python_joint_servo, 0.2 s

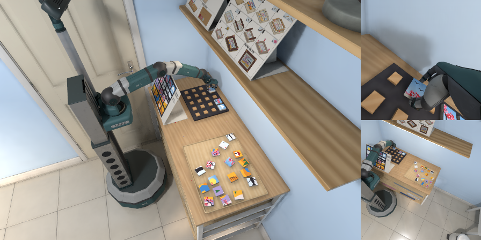R joints -7 73 51 22 12, 811 117 50, -5 12 -99, 100 -5 -5, 29, tips 15 17 124, 15 78 125, 6 44 67. Torso joints 677. Base. Camera 162 -1058 1227, 19 62 -76, 93 -36 -6
arm.servo_j([-0.126, 1.271, 0.882, 0.387, 0.215])
arm.gripper.move(0.029)
arm.move_thumb(0.015, 0.017, 0.124)
arm.move_index(0.015, 0.078, 0.125)
arm.move_middle(0.006, 0.044, 0.067)
torso.move(0.677)
base.move(0.000, 0.000, 0.000)

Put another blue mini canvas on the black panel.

arm.servo_j([-0.128, 1.287, 0.861, 0.391, 0.220])
arm.gripper.move(0.014)
arm.move_thumb(0.015, 0.022, 0.124)
arm.move_index(0.015, 0.073, 0.124)
